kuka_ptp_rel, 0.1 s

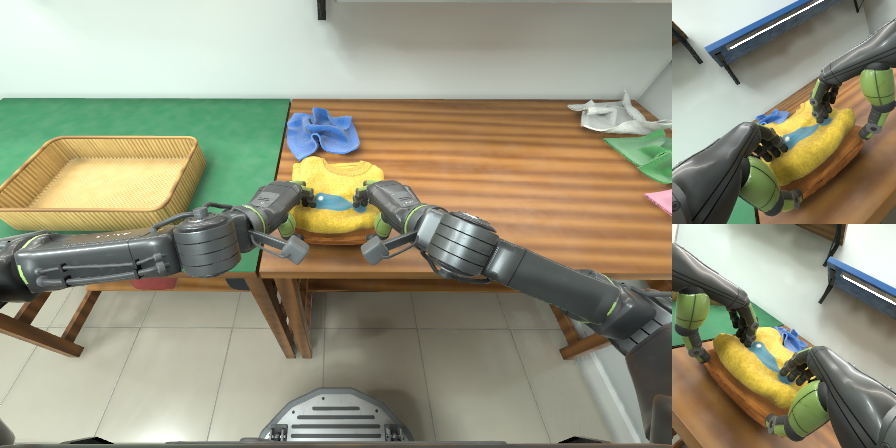R joints 43 42 -58 135 -163 71 -118, 442 -56 65, 31 27 -91, 89 26 38, 56, tips 15 11 124, 21 82 126, 4 82 125, -12 82 122, -28 85 109. L joints 65 48 -82 135 16 -66 81, 441 60 64, 31 -27 -91, -89 25 -38, 55, tips 15 -12 124, 21 -82 125, 4 -82 126, -13 -82 122, -28 -84 110. Torso joints 303. Base. Head 0 52. Camera 97 0 486, 62 0 -78, 0 -100 0

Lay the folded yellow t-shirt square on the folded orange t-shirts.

R: PTP_REL {A1 0.73, A2 -0.09, A3 0.28, A4 0.30, A5 0.85, A6 0.71, A7 -0.06}
R: GRIP(55.5)
L: PTP_REL {A1 0.92, A2 0.00, A3 0.51, A4 0.16, A5 1.97, A6 -0.42, A7 -0.37}
L: GRIP(55.2)
